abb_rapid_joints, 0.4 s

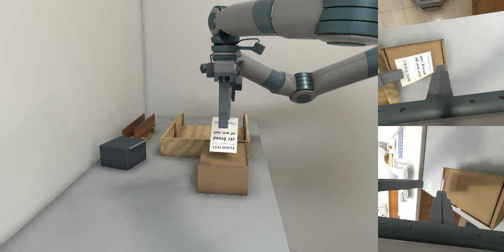R joints 58 28 -41 81 95 -81 40, 703 -66 190, 2 79 -61, 0 -61 -79, 0. L joints 96 14 -94 72 -84 90 58, 706 46 198, 0 0 -100, -1 100 0, 0. Torso joints 779. Base. Camera 680 895 415, 13 -96 -26, -99 -14 -1
T_ROB_R: MoveAbsJ [58.3,27.7,-40.5,81.5,95.0,-80.7,39.5], vmax, fine, tool0;
T_ROB_R: g_MoveTo 0.0;
T_ROB_L: MoveAbsJ [96.1,14.2,-93.6,72.0,-84.1,89.8,58.3], vmax, fine, tool0;
T_ROB_L: g_MoveTo 0.0;
Set_torso [778.7];
Set_base [0.0,0.0,0.0];

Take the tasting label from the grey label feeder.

T_ROB_R: MoveAbsJ [57.0,27.3,-40.7,77.4,96.0,-81.9,34.1], vmax, fine, tool0;
T_ROB_L: MoveAbsJ [94.2,11.6,-94.3,70.5,-85.4,88.0,59.4], vmax, fine, tool0;
T_ROB_L: g_MoveTo 3.7;
Set_base [0.1,0.0,0.0];
